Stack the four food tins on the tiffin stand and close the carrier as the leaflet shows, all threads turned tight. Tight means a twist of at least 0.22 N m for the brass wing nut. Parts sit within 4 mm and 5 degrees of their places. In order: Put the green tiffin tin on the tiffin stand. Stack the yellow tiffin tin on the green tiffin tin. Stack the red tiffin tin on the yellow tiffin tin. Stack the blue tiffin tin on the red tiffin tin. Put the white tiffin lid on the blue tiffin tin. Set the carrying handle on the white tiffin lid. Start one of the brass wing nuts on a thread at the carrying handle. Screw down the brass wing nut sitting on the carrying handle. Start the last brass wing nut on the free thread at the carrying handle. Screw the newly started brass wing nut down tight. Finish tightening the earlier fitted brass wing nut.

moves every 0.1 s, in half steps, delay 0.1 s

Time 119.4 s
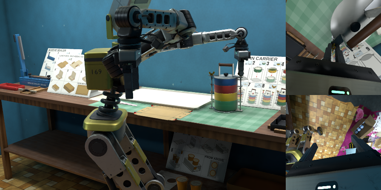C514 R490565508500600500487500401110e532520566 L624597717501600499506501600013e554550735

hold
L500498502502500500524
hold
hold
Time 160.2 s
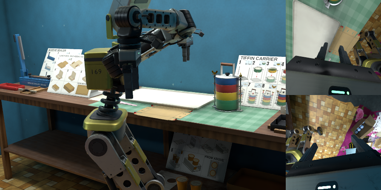C514 R490565508500600500487500401110e532520566 L556578745500600500456500410036e499553778

hold
hold
hold
hold
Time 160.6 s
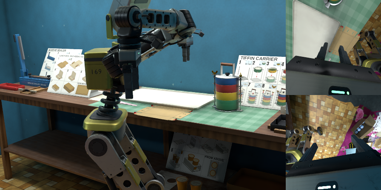C514 R490565508500600500487500401110e532520566 L557579745500600500456500410036e499553778

done
